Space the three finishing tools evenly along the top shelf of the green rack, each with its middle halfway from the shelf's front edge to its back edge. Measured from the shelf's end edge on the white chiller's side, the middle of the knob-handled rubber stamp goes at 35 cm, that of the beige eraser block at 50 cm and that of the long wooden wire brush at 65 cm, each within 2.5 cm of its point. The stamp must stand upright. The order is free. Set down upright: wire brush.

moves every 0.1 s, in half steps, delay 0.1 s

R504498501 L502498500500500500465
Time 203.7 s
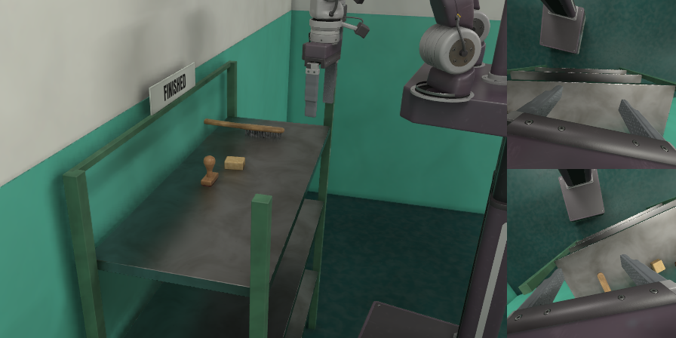C524 R560582632500600500455500410110e621495635 L541589535500600500455500410110e594488547

L491504507500498502500
L476512515500496502500
R502500502 L454522525501494504500
L434530535503490509500
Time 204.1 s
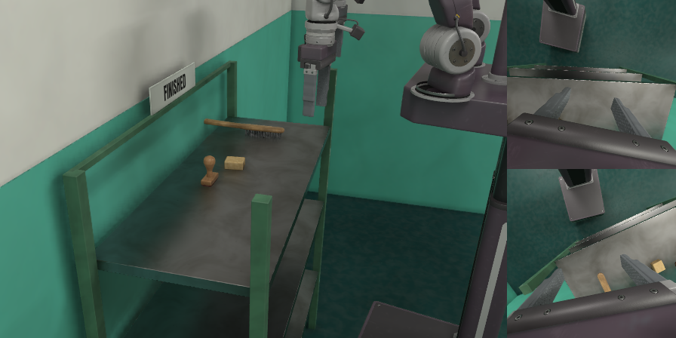C524 R560581632500600500455500410110e621495635 L536592538499600500458499409075e590490547

L421536541502488510500
L415538544502486510500
L413540543504484513500
L413538543504484513500
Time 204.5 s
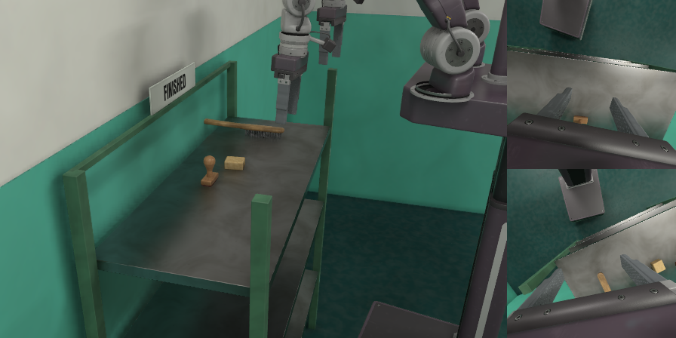C524 R560582632500600500455500410110e621495635 L518600546492600501467499405075e576497549

L415538544504484515500
L413538543504482515500
L413538543504482515500
L413538543504484513500
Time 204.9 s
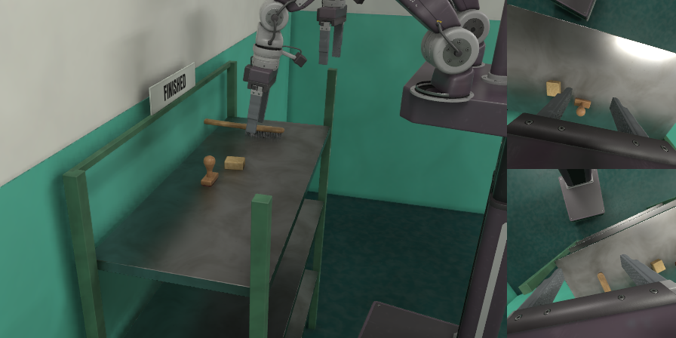C524 R560582632500600500455500410110e621495635 L499609555484599502479499402075e564507553

L415542542504486513500
L420548536504486513500
L435552529502488512500
L455550517500490510500
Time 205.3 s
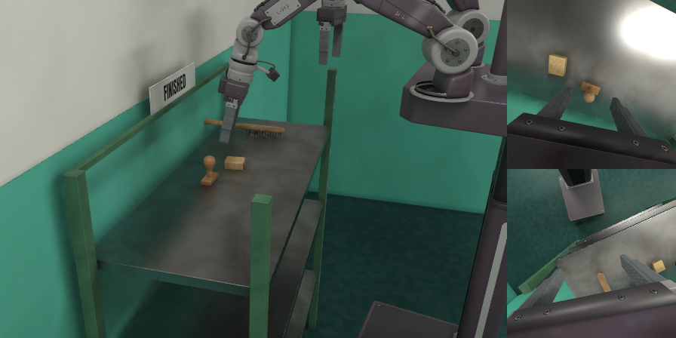C524 R560582632500600500455500410110e621495635 L483620563477597502489500401075e554522557

R504498501 L476536511501494506500
hold
L502500500
hold
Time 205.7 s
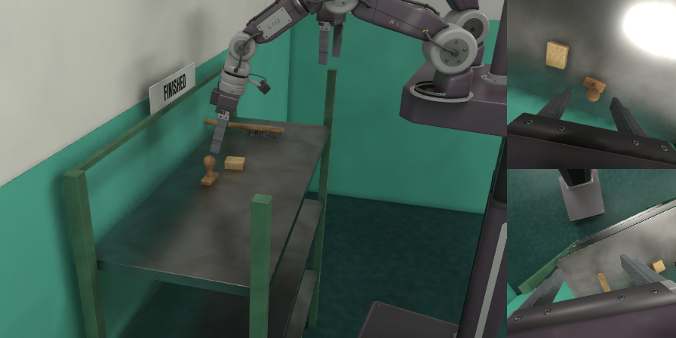C524 R560582632500600500455500410110e621495635 L479624564475597502492500400075e552526558

hold
L502498500
hold
L496514499
L488536500
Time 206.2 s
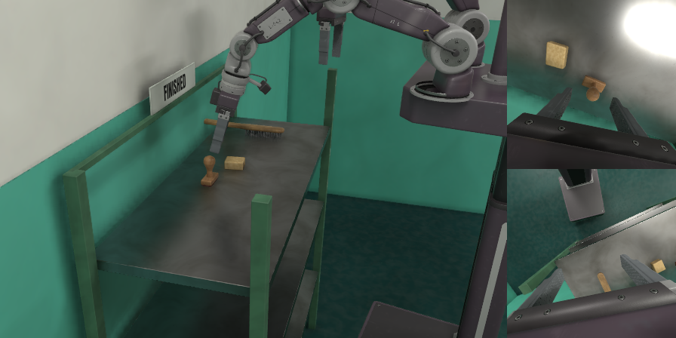C524 R560582632500600500455500410110e621495635 L479625564474597502492500400075e551527558

L482552499
L478556499
L482548499
L488534500
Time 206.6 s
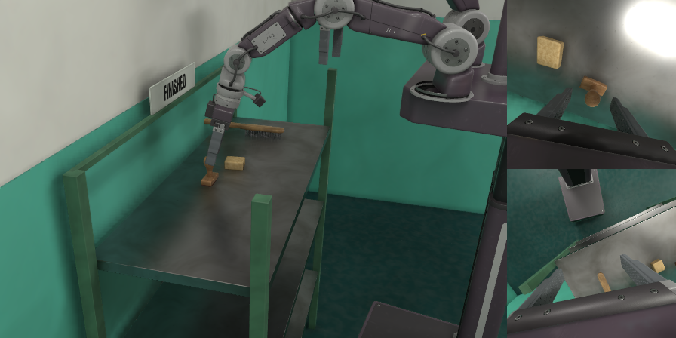C524 R560582632500600500455500410110e621495635 L475636564475597502492500400075e547540558

L496518499
L500504500502498502500
hold
L502496502500500502500
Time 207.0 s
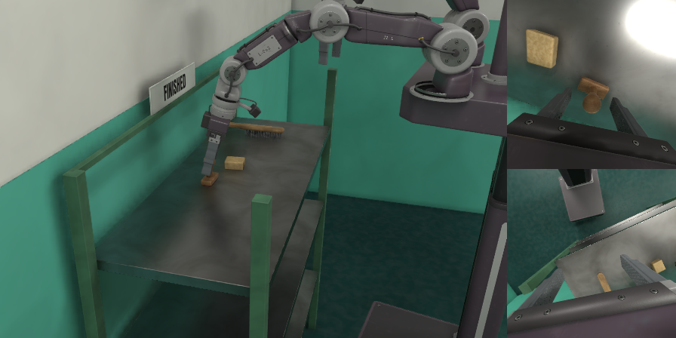C524 R560582632500600500455500410110e621495635 L473640563474597502493501400075e547543558

L504498501
hold
hold
hold
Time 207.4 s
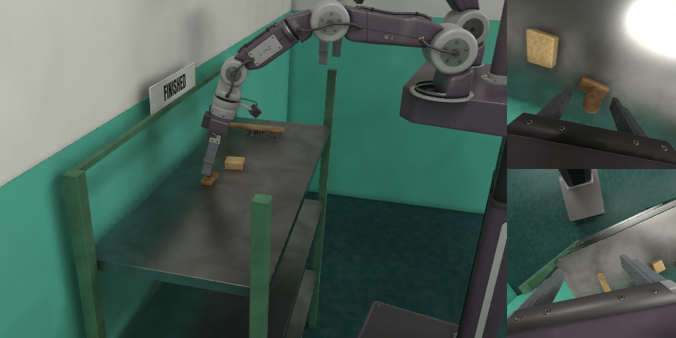C524 R560582632500600500455500410110e621495635 L473640563474597502492500400075e547542558

hold
L504496503
L504494503
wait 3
L504498501500500500460
L504498501500500500460
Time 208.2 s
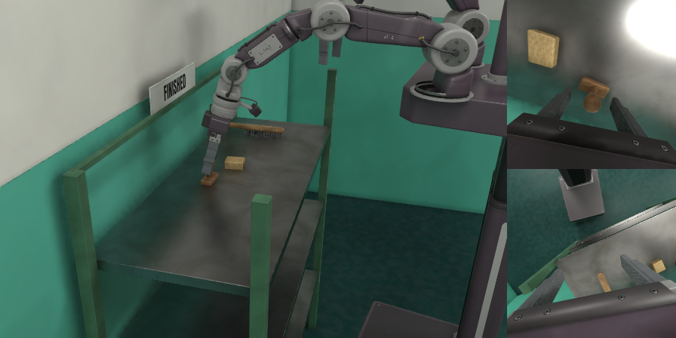C524 R560582632500600500455500410110e621495635 L474639564474597502492500400075e547542558

L504498501500500500460
L504496501500500500470
hold
hold
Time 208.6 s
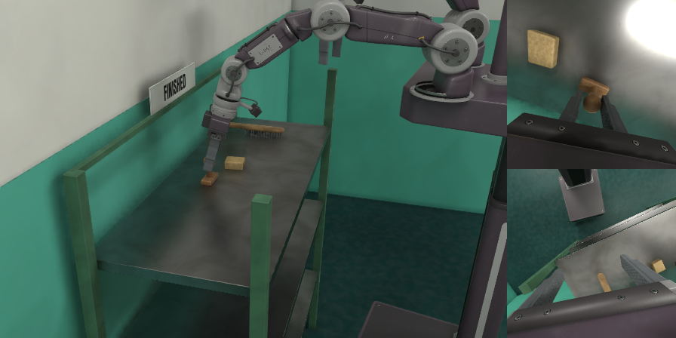C524 R560582632500600500455500410110e621495635 L474639563474597502492500400035e547541558

hold
hold
hold
hold
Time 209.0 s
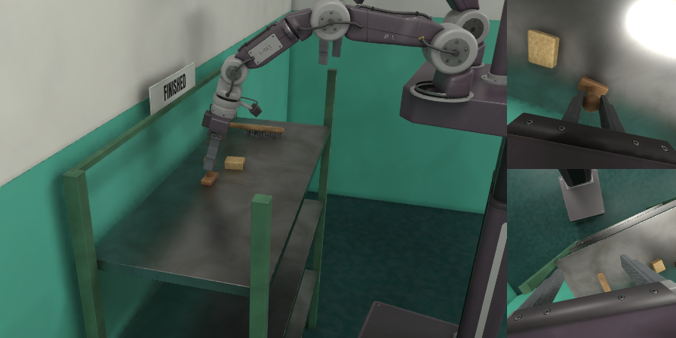C524 R560582632500600500455500410110e621495635 L474639563474597502492500400030e547541558

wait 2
L504480499
L509460491
L525454469
L541460445
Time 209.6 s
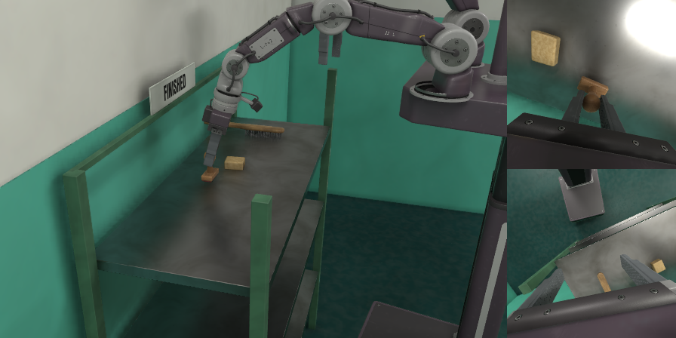C524 R560582632500600500455500410110e621495635 L476633561474596502492500400030e549535556

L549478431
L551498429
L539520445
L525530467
